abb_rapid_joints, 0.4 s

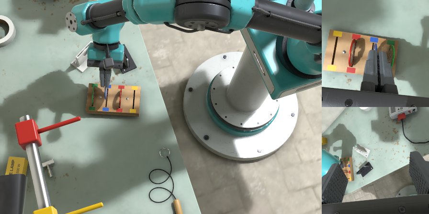R joints 1 -4 133 102 -12 92, 435 -273 346, 73 1 -68, -33 -87 -37, 94. L joints -21 58 89 110 -68 136, 619 63 108, 26 61 -75, 93 -38 1, 1. Camera 688 604 1287, -15 -33 -93, -94 33 4
T_ROB_R: MoveAbsJ [1.3,-4.3,133.1,102.1,-12.1,91.7], vmax, fine, tool0;
T_ROB_R: g_MoveTo 94.0;
T_ROB_L: MoveAbsJ [-21.1,57.7,89.0,110.3,-67.7,135.8], vmax, fine, tool0;
T_ROB_L: g_MoveTo 1.0;

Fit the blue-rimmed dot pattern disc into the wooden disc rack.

T_ROB_L: MoveAbsJ [-20.8,57.8,89.1,110.0,-67.4,135.9], vmax, fine, tool0;
T_ROB_L: g_MoveTo 0.0;
